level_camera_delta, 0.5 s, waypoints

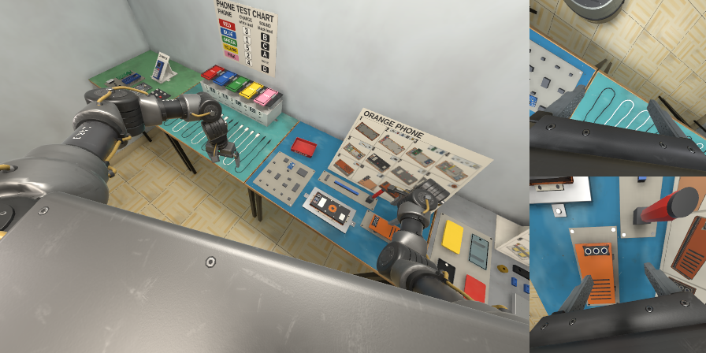R 564 764 270, 0 100 0, 42 0 91, 90. L -179 672 480, 0 100 0, -97 0 26, 110. Base. Camera 841, 0 86 51, 100 0 0

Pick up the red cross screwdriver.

R471473581499477500500 L500500500 B500500500
